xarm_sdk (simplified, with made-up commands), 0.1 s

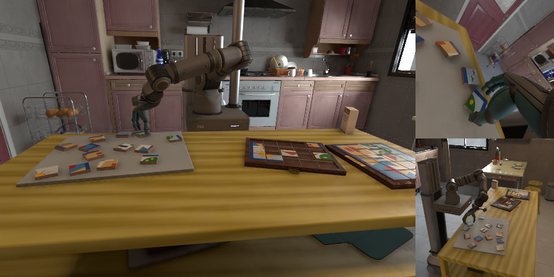R 337 -272 853, -1 -1 -100, -80 -60 1, 51, tips 12 7 104, 18 70 105, 3 71 105. Base. Camera 1129 -132 1095, -94 12 -33, 12 99 2
arm.set_servo_cartesian([336.9, -271.7, 853.2, 179.3, 0.0, -52.8])
arm.set_gripper_position(536)
arm.move_thumb(12.2, 7.1, 104.5)
arm.move_index(18.3, 70.3, 105.0)
arm.move_middle(3.3, 70.9, 105.2)
base.move(0.0, 0.0, 0.0)

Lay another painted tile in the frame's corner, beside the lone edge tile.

arm.set_servo_cartesian([336.9, -271.3, 843.0, 179.3, 0.0, -52.8])
arm.move_thumb(12.2, 7.3, 104.5)
arm.move_index(18.3, 70.5, 105.0)
arm.move_middle(3.3, 71.1, 105.3)
base.move(0.0, 0.1, 0.0)
